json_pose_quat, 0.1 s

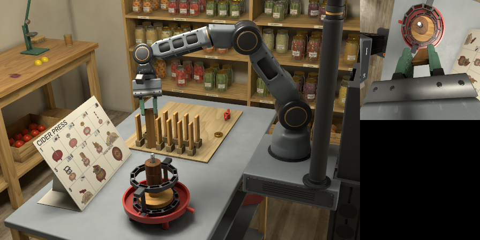R 483 268 359, -23 44 -87, 88 47 0, 29. Base. Camera -177 1420 971, 39 -81 -44, -91 -41 -5
{"arm": {"position": [0.483, 0.268, 0.359], "rotation": [0.220, -0.496, -0.829, -0.133], "gripper": 0.029}, "base": [0.000, 0.000, 0.000]}

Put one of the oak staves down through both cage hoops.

{"arm": {"position": [0.479, 0.275, 0.347], "rotation": [0.223, -0.490, -0.832, -0.132], "gripper": 0.023}}
